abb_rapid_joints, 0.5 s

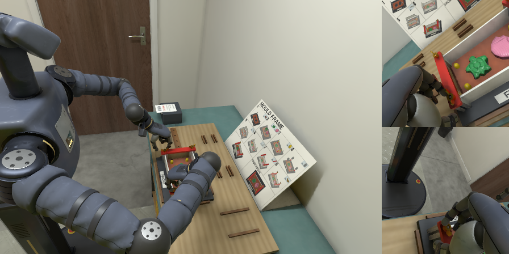R joints 79 39 -89 89 119 -84 -92, 459 -133 109, 0 0 -100, -75 66 0, 16, tips 14 24 124, 16 67 125, 6 44 74, -10 40 65, -22 39 60. L joints 56 40 -73 131 29 -97 79, 442 110 108, 0 0 -100, -100 -2 0, 19, tips 15 -24 124, 14 -73 126, 7 -43 74, -10 -40 66, -21 -39 60. Torso joints 709. Base. Camera 328 -667 847, 23 75 -62, 97 -24 7
T_ROB_R: MoveAbsJ [79.1,38.5,-89.3,88.5,118.6,-83.8,-92.3], vmax, fine, tool0;
T_ROB_R: g_MoveTo 16.1;
T_ROB_R: Set_thumb [14.4,24.3,123.9];
T_ROB_R: Set_index [15.8,67.1,125.1];
T_ROB_R: Set_middle [6.1,43.8,74.1];
T_ROB_R: Set_ring [-9.5,39.7,65.5];
T_ROB_R: Set_little [-21.6,38.6,59.8];
T_ROB_L: MoveAbsJ [55.7,40.4,-73.2,131.3,29.3,-96.7,79.5], vmax, fine, tool0;
T_ROB_L: g_MoveTo 18.8;
T_ROB_L: Set_thumb [14.9,-24.4,124.0];
T_ROB_L: Set_index [13.9,-73.1,125.8];
T_ROB_L: Set_middle [6.6,-43.3,74.3];
T_ROB_L: Set_ring [-9.6,-40.0,65.8];
T_ROB_L: Set_little [-21.2,-39.3,59.6];
Set_torso [708.7];
Set_base [0.0,0.0,0.0];

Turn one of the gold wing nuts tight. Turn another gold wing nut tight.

T_ROB_R: MoveAbsJ [80.0,33.5,-90.3,83.9,119.1,-86.8,-96.9], vmax, fine, tool0;
T_ROB_R: g_MoveTo 20.1;
T_ROB_R: Set_thumb [14.6,24.2,123.9];
T_ROB_R: Set_index [13.8,74.8,126.2];
T_ROB_R: Set_middle [6.0,43.9,73.4];
T_ROB_R: Set_ring [-9.5,39.7,65.6];
T_ROB_R: Set_little [-21.2,38.9,59.1];
T_ROB_L: MoveAbsJ [55.6,34.7,-73.6,129.4,27.3,-103.3,85.0], vmax, fine, tool0;
T_ROB_L: g_MoveTo 19.0;
T_ROB_L: Set_thumb [14.8,-24.3,124.0];
T_ROB_L: Set_index [14.6,-73.6,125.9];
T_ROB_L: Set_middle [6.5,-43.3,73.7];
T_ROB_L: Set_ring [-9.7,-40.0,65.3];
T_ROB_L: Set_little [-20.8,-38.8,58.9];
